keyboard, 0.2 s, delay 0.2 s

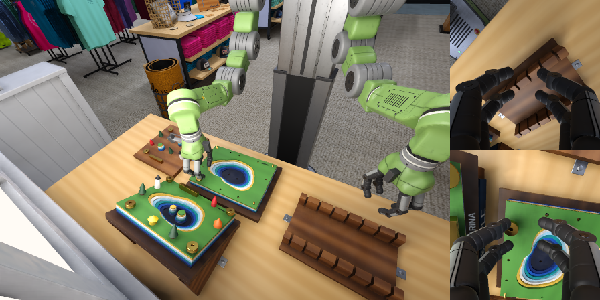R -137 533 443, -1 100 -1, 33 1 94, 36, tips 18 -26 147, 18 26 147, -18 26 146, -18 -26 146. L 353 492 269, -1 100 1, 27 1 -96, 31, tips 18 24 146, 18 -24 147, -18 -23 147, -18 24 147. Base. Camera 622, -7 71 70, 100 10 0

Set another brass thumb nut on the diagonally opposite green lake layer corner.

R> a19 w68 e1 L> w1
